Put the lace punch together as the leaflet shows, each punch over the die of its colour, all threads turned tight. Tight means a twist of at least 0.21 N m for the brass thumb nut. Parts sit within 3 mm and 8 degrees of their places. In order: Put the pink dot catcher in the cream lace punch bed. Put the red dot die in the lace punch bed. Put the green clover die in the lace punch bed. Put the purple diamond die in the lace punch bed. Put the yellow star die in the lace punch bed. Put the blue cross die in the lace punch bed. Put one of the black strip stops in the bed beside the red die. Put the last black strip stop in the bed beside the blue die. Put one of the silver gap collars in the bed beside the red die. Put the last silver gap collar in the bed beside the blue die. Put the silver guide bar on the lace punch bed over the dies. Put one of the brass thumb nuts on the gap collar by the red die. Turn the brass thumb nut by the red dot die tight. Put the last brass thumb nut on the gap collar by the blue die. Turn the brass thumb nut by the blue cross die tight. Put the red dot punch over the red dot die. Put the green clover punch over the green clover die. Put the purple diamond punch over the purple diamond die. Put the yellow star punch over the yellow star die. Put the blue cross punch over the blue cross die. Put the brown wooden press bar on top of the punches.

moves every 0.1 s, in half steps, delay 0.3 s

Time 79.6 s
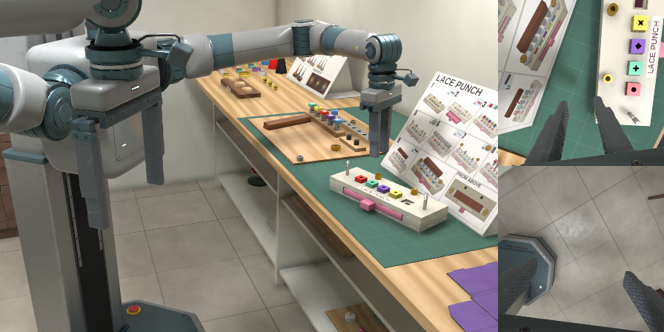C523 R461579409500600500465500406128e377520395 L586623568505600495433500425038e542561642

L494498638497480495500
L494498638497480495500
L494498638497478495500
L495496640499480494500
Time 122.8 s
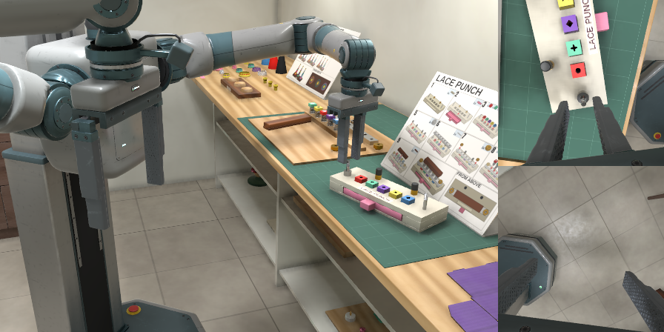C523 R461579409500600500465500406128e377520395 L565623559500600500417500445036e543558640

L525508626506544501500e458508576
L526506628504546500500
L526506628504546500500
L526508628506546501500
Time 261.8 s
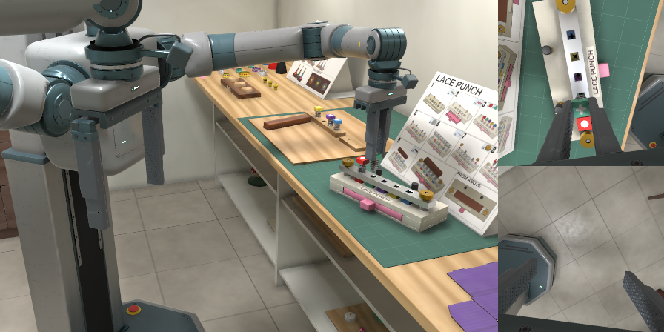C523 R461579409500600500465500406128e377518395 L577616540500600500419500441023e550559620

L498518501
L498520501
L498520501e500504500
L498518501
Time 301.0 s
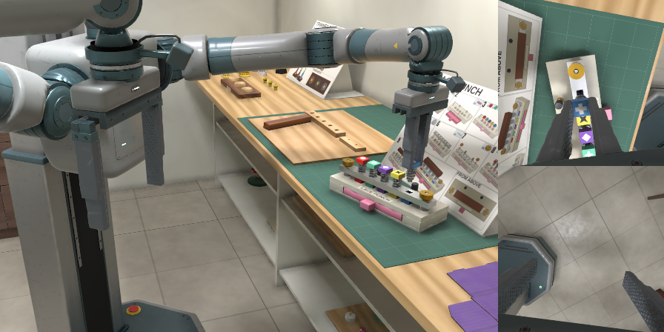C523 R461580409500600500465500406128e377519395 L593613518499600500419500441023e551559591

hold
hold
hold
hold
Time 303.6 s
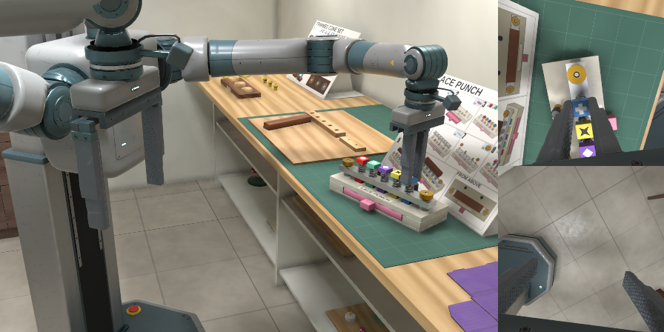C523 R461580409500600500465500406128e377519395 L593621518501600500420500441023e552564593

hold
L499498503
L499490503
L498470504501500502500
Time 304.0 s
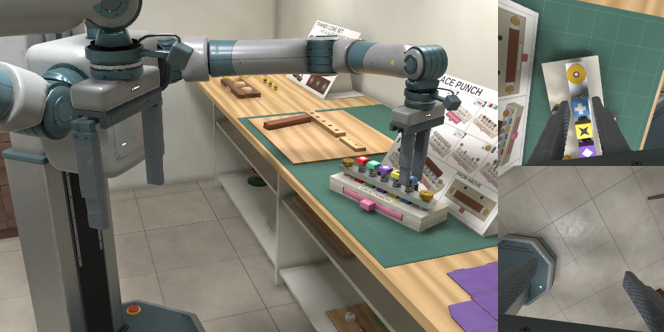C523 R461579409500600500465500406128e377519395 L593621518501600500420500440034e551564593

L492454517501498502500
L483450544500492500500
L475460577500484500518
L465478607500476500500
L460492624500470500500
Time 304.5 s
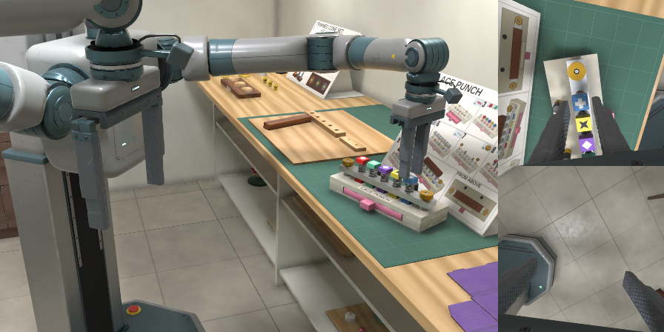C523 R461580409500600500465500406128e377519395 L592617520500600500420500440034e551562593

L457504631500468500500
L455510632499466503500
L455512632499466503500
L455514632499466503500
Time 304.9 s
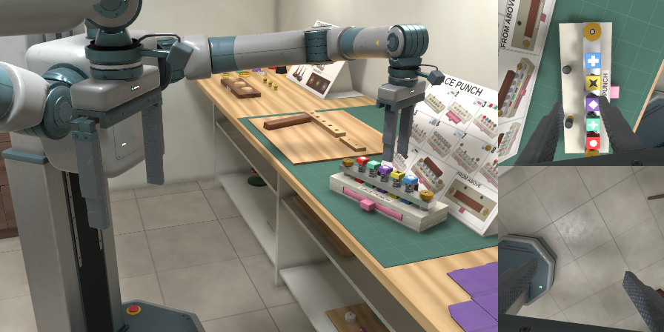C523 R461579409500600500465500406128e377519395 L587613537501600500429501429052e551560610

L456514634501466502500
L456516634501466502500
L456516634501466502500
L455516632501466502500
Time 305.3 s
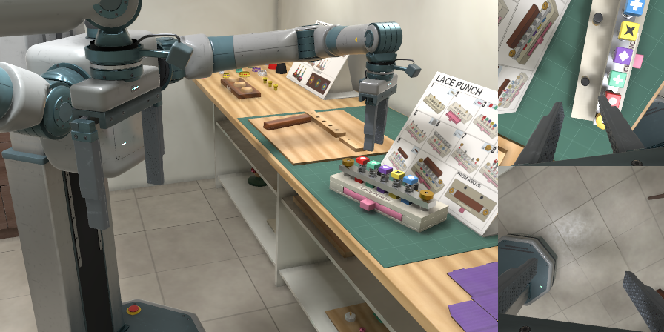C523 R461579409500600500465500406128e377519395 L579615560501600499445500416052e546563634

L455514632499466503500
L457514631499466503500e423506607
L457514631501466502500e416502604
L456514629501466502500
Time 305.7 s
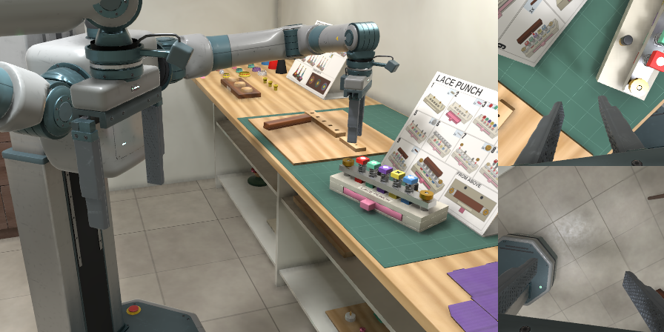C523 R461579409500600500465500406128e377519395 L572618583501600500463500407052e536565655

L454514630501466502500
L456514629501466502500
L456514629501466502500
L456514629500466500500
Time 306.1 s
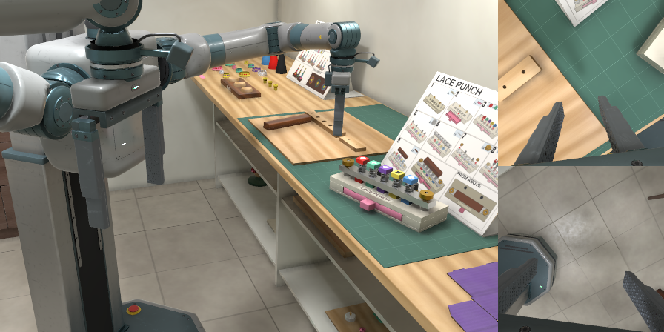C523 R461579409500600500465500406128e377519395 L564621605500600500483500401052e521566674

L456514629500468500500
L457514631500468500500
L457512631501466502500
L456514629503466501500
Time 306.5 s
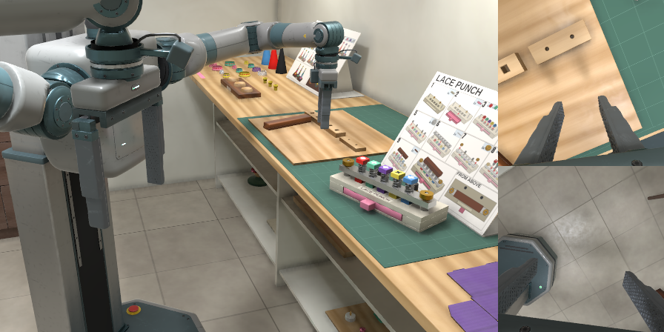C523 R461579409500600500465500406128e377519395 L557624628500600499504499400052e503568689

L456514629503466501500
L456514629502466499500
L456516629500466500500e400500529
L458516625500468500500e408504522
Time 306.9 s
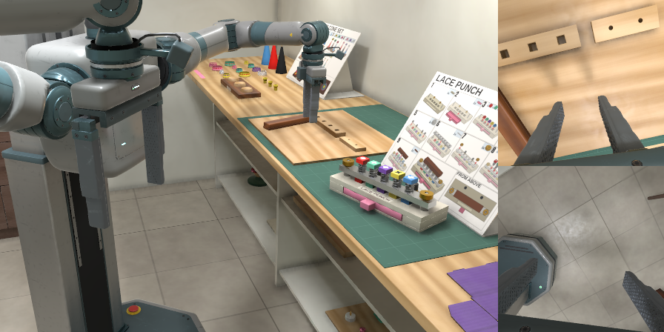C523 R461579409500600500465500406128e377519395 L549626650500600500524500403052e483568699

L461520614500470500500
L466522597503474501500
L475520570503482501500
L483516541502490499500
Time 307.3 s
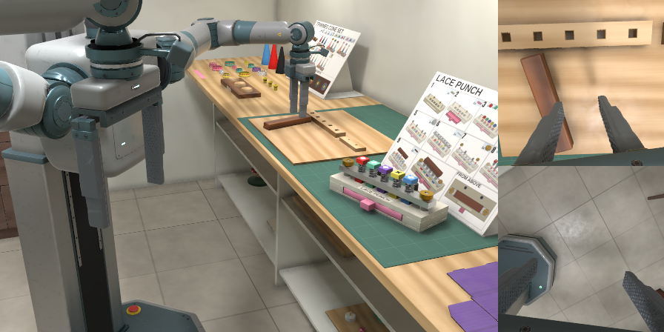C523 R461579409500600500465500406128e377519395 L542629672500600499543499410052e466567705

L491508520
hold
hold
hold
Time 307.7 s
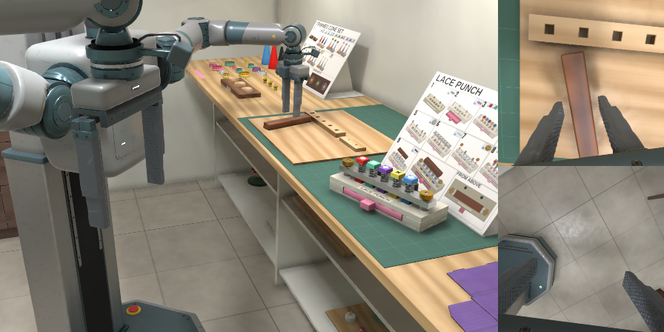C523 R461579409500600500465500406128e377519395 L538633684500600500552500415052e457567706

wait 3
L498498497
hold
hold
L499498498
hold
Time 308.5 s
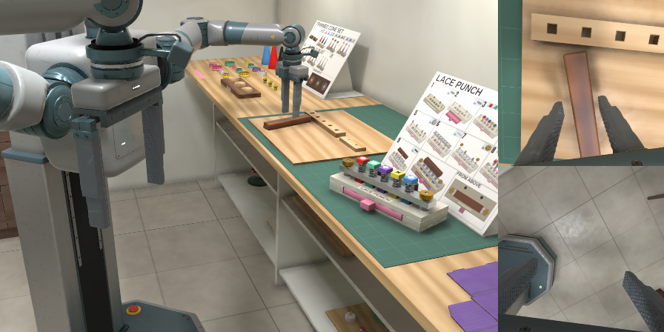C523 R461579409500600500465500406128e377519395 L538633684500600500552500415052e456567706

hold
L499514498
L499528498501500502500
L497534499
L497530499
L497522499
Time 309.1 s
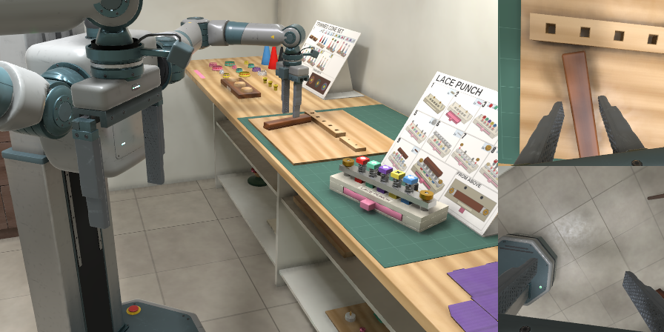C523 R461579409500600500465500406128e377519395 L538634684500600500552500415052e456567706

L499516498
hold
hold
hold
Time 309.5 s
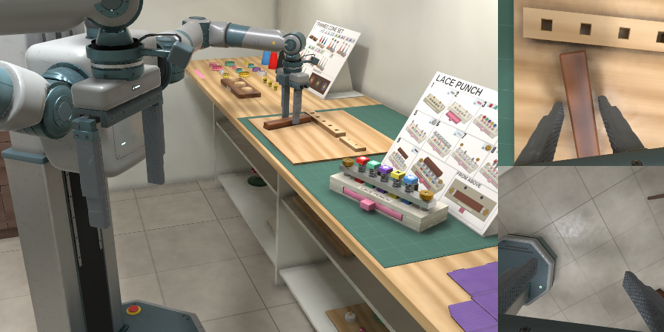C523 R461579409500600500465500406128e377519395 L538640684499600500552501415052e457566706

L497498499500500500460
L497498499500500500460
L498498501500500500463
hold
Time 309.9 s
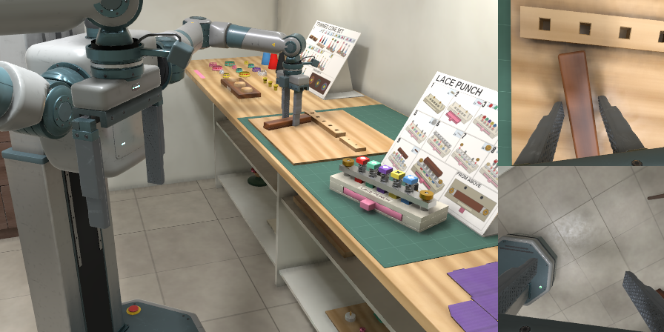C523 R461579409500600500465500406128e377519395 L538641684499600500552501415052e457566706

L498494501
L499474498e498506501
L499452491e500506500
L508438464499508498500e520508497
L517438433500518500500
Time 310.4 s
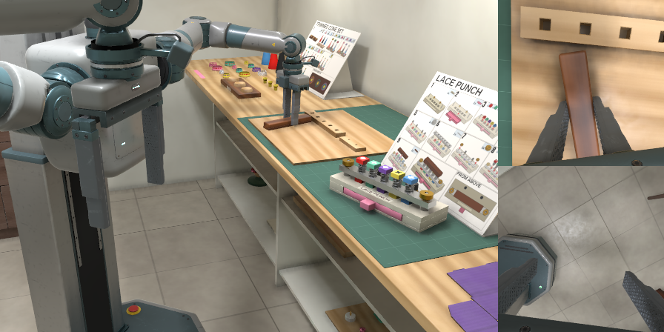C523 R461579409500600500465500406128e377519395 L538641684499600500552501415035e457566706

L528448402500526500500
L532460386501532502500
L535470374498534501500
L535474372498536501500
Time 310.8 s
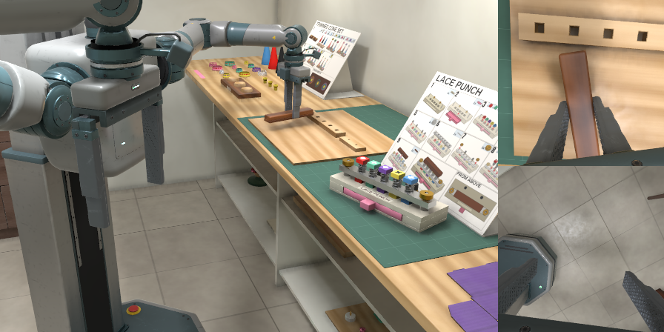C523 R461579409500600500465500406128e377519395 L540632679500600500549500413035e459567706

L534478370498536501500
L535478372499536498500
L535480372499536498500
L535480372499536498500
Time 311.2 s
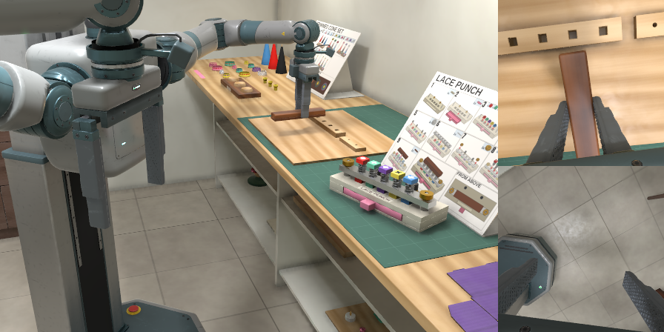C523 R461579409500600500465500406128e377519395 L546626658499600501530501405035e475567702

L536480369498536501500
L536480369498536501500e614496429
L537480371498536501500e608492423
L535480372499536498500e603492419
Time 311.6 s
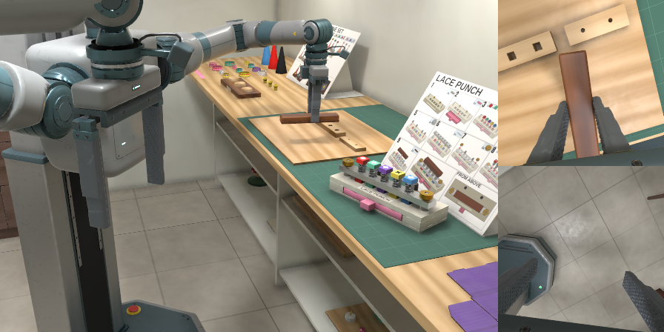C523 R461579409500600500465500406128e377519395 L553623636500600501509501400035e493567695

L535480372499536498500e600490411
L535478372499536498500
L535478372500536500500
L535480372500536500500
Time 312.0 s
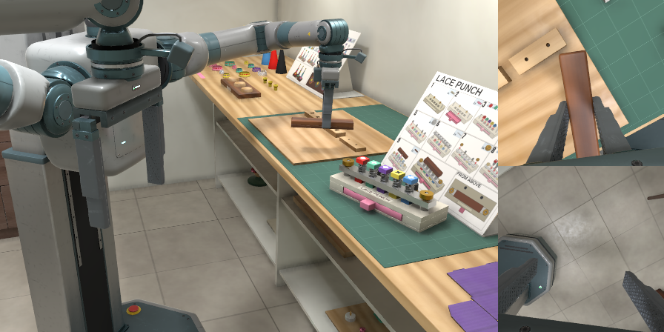C523 R461579409500600500465500406128e377519395 L559620613499600500487500401035e513567682

L535482372499536498500
L535480372499536498500
L535480372497536499500
L535480372497536499500
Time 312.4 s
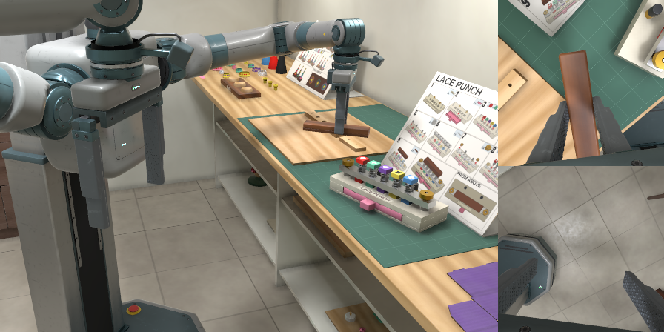C523 R461579409500600500465500406128e377519396 L566617591499600501466500406035e529565665

L535480372499536498500
L536482373499536498500
L538484372499536498500
L536490373499536498500
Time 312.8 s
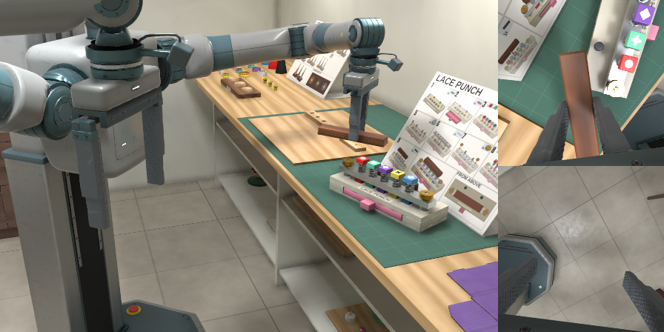C523 R461579409500600500465500406128e377519396 L573614568499600500446500416035e542563645

L533498383499532498500e524488376
L529508399499528498500
L520516431499520498500
L512522459499512498500
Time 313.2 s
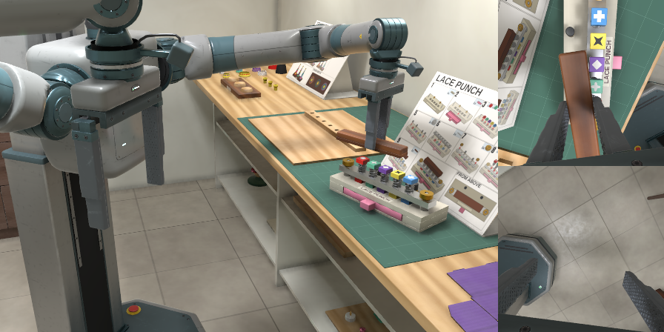C523 R461579409500600500465500406128e377519396 L580611545499600500429499430035e549561622

L507516484
hold
L499500503499500498500
hold
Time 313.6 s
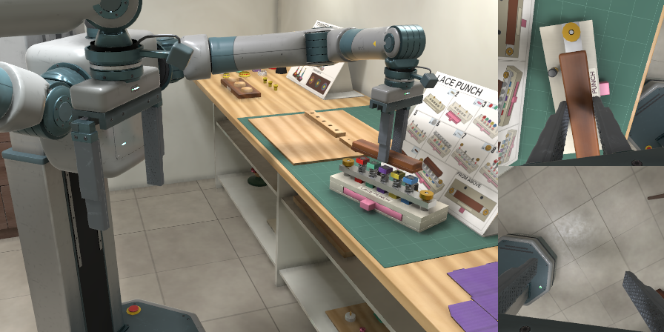C523 R461580409500600500465500406128e377519395 L584613531499600501420500440035e551561607

hold
L499502503
L500508504
L500514504
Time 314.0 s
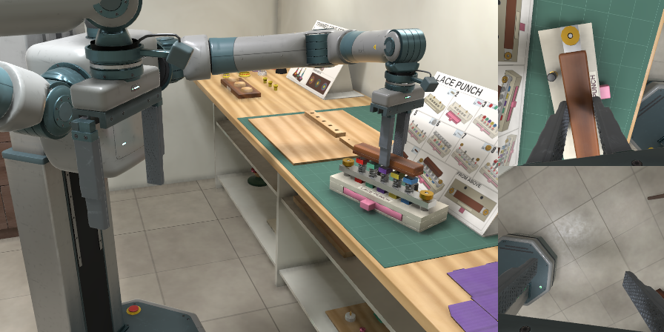C523 R461579409500600500465500406128e377519395 L584615530500600500419500441035e551562607

L499516503
L499516503
L498516501
hold
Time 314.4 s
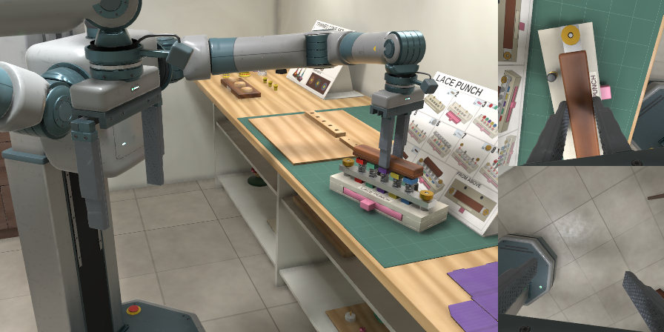C523 R461579409500600500465500406128e377519395 L584616530500600500419500441035e551562607

hold
L498500504
hold
hold
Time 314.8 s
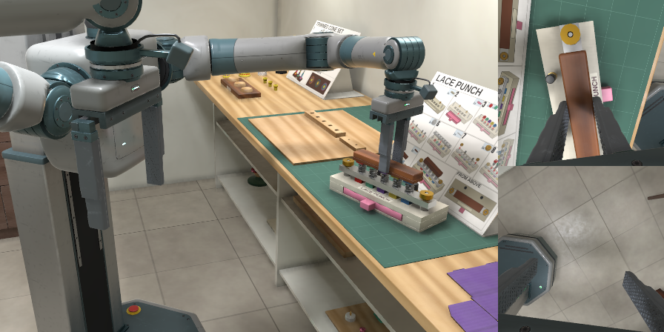C523 R461579409500600500465500406128e377519395 L584619530500600500419500441035e551564607

L498500504498500501511
hold
hold
hold
L498486501
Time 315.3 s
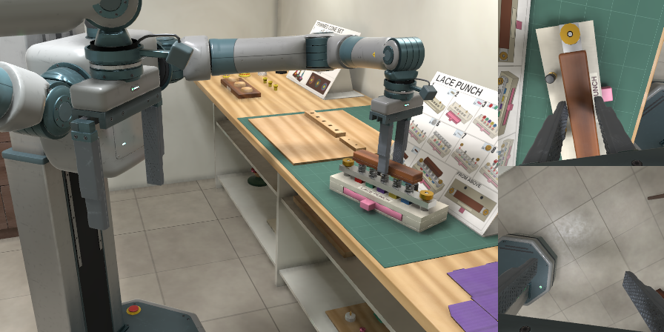C523 R461579409500600500465500406128e377519395 L584619530500600500419500441046e551564608

L498464501
L498434501
L499408503
L499392503e492420486
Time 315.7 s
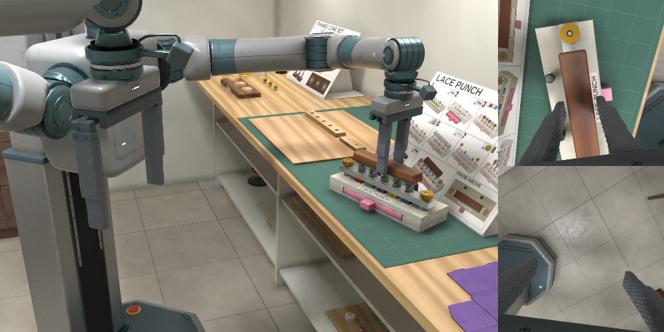C523 R461579409500600500465500406128e377519395 L584619530499600500419499441046e551564608

L499386503e486398485
L498396501e483402487
L498416501
L498448504
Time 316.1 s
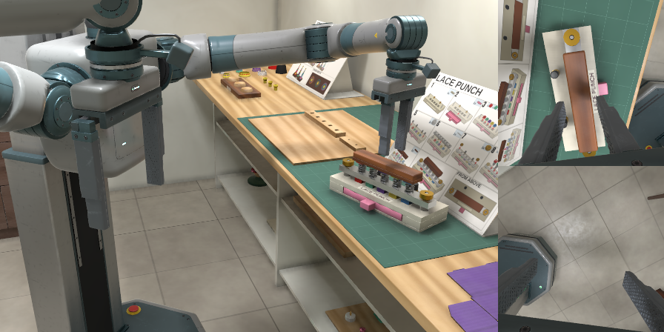C523 R461580409500600500465500406128e377519395 L584606530499600500419499441046e551556607

L500474504
hold
hold
hold
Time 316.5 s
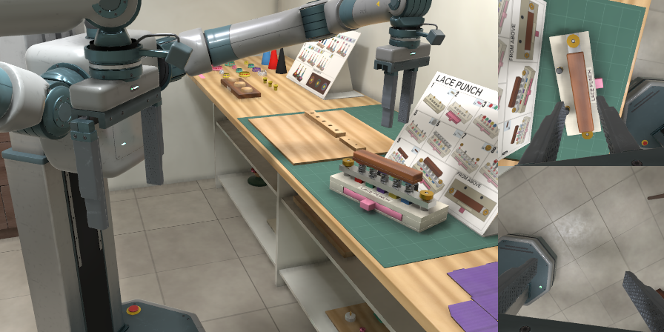C523 R460579409500600500465500406128e377519395 L584590530500600500419500441046e548542605

L497498502
hold
hold
hold
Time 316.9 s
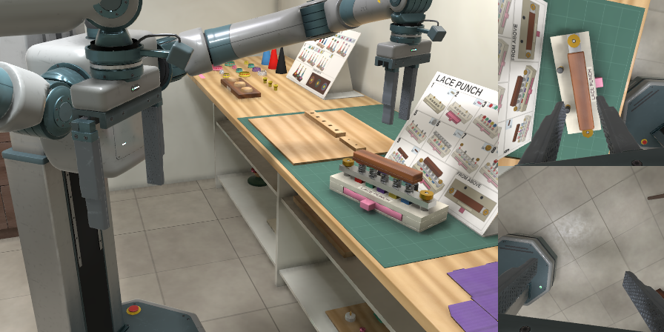C523 R461579409500600500465500406128e377519395 L584589530499600500419499441046e548542605

hold
hold
hold
hold
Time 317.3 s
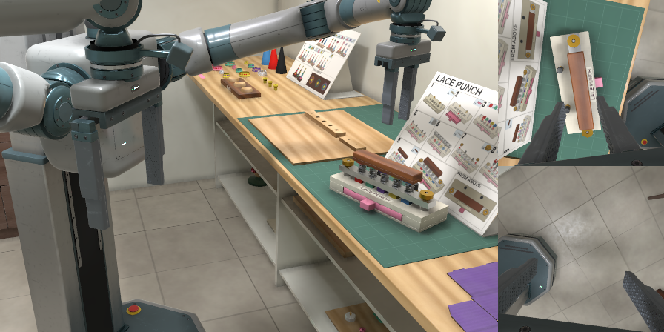C523 R461579409500600500465500406128e377519395 L584589530499600500419499441046e548542605

hold
hold
hold
hold
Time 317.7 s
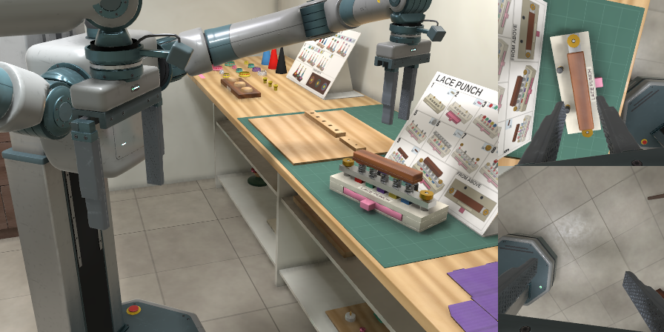C523 R461579409500600500465500406128e377519395 L584589530499600500419499441046e548542605

done
